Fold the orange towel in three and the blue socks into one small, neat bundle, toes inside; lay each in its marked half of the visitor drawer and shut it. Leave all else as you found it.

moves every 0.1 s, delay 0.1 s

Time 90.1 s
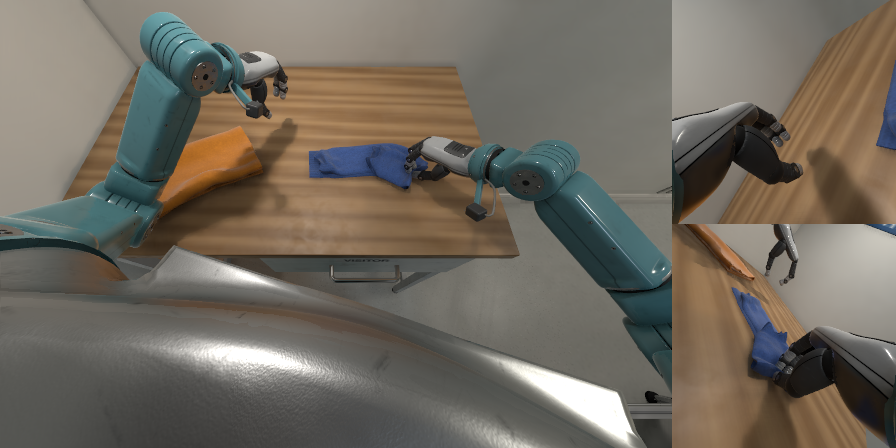C566 R546605327481595524439470574001t516544621i521559625m505560624e612579241 L467587362500597525456522413040t515480624i521426625m504425625e409587293

R479456510498490499500
R475461509497488498500
R470467510496486496500
R469474510496485495500
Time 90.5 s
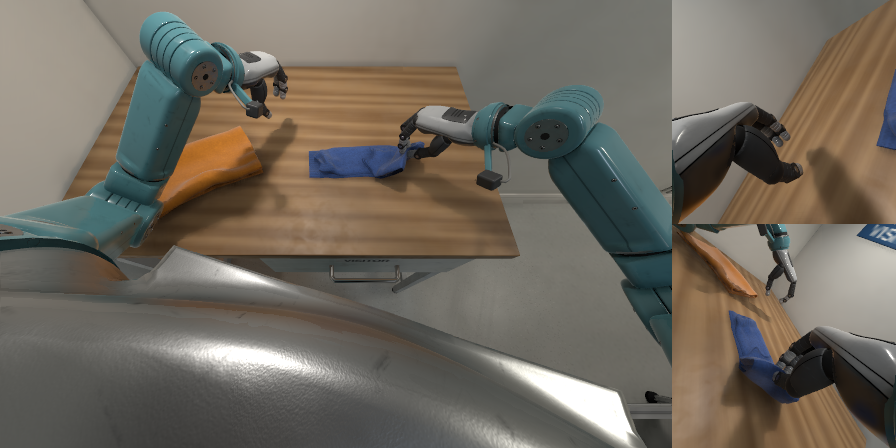C566 R538590331481596518430473566001t517544621i521559625m505559624e608572255 L467587362500597525456522413040t515480624i521426625m504425625e409587293

R480485506498490497500
hold
R500500499
hold
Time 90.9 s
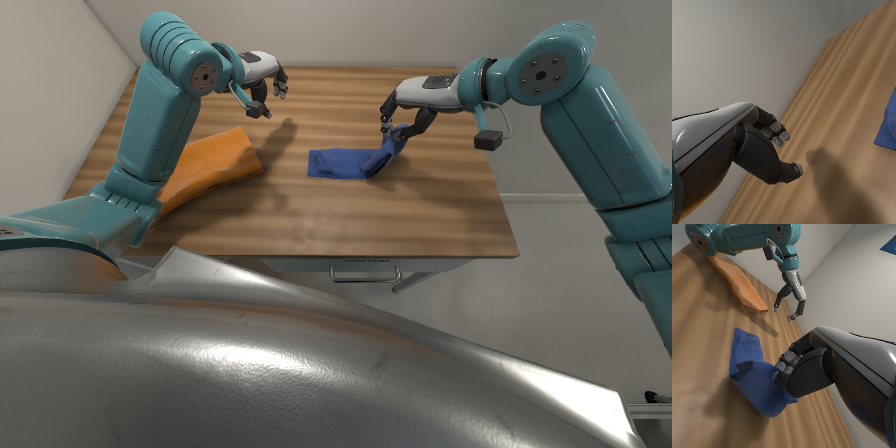C566 R530583333483598512420479556001t517544621i521559625m505559624e602567265 L467587362500597524456522413040t515480624i521426625m504425625e409587293

hold
hold
hold
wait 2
B500500506
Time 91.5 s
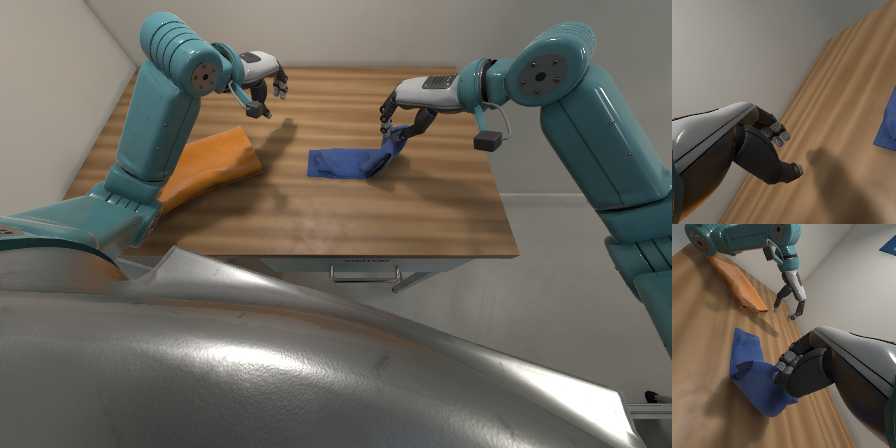C566 R530583333483598512420479556001t517544621i521559625m505559624e602567265 L467587362500597524456522413040t515480624i521426625m504425625e409587293

B499501521
B498502539
B497502551
B497502553
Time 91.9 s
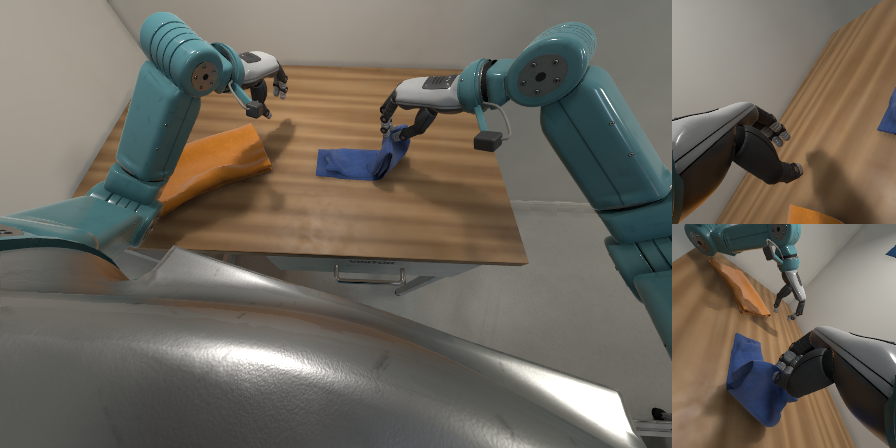C566 R530583333483598512420479556001t517544621i521559625m505559624e602567265 L467587362500597524456522413040t515480624i521426625m504425625e409587293

B497502546
B498501532
hold
hold
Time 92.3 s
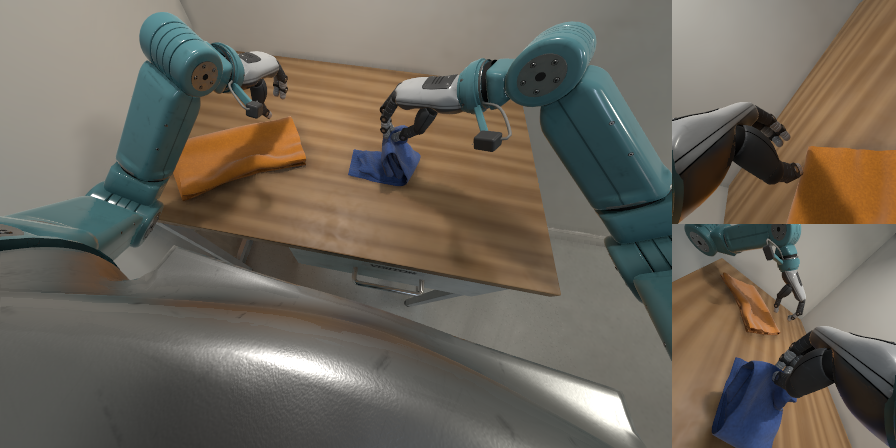C566 R530583333483598512420479556001t517544621i521559625m505559624e603567265 L467587362500597524456522413040t515480624i521426625m504425625e409587293

hold
hold
hold
hold
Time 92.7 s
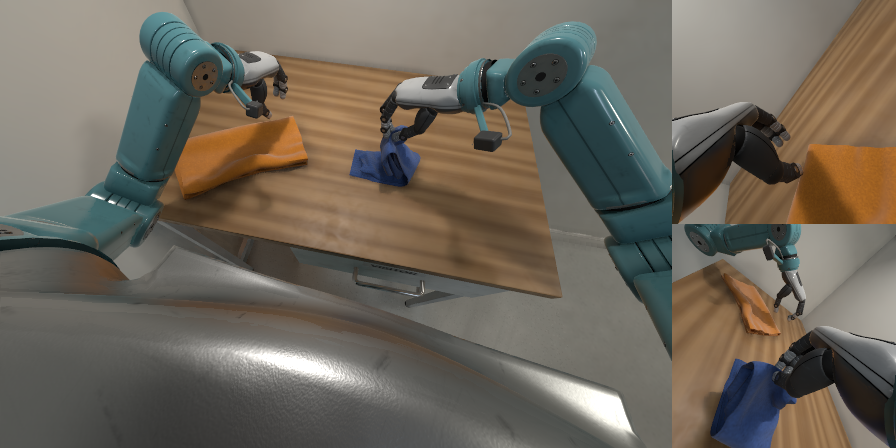C566 R530583333483598512420479556001t517544621i521559625m505559624e602567265 L467587362500597524456522413040t515480624i521426625m504425625e409587293

hold
hold
R495503501498495496500
R490507502496490491500
R488508503495487489500
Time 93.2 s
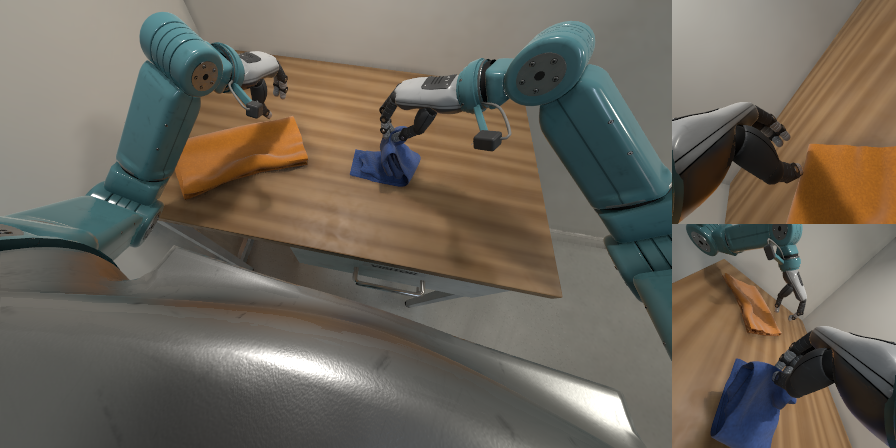C566 R529583333484598511418481554001t517544621i521559625m505559624e601566267 L467587362500597525456522413040t515480624i521426625m504425625e409587293

R488509503495487489500
R489509503496488489500m500495498
R489509502496488489500
R489508502496488489500
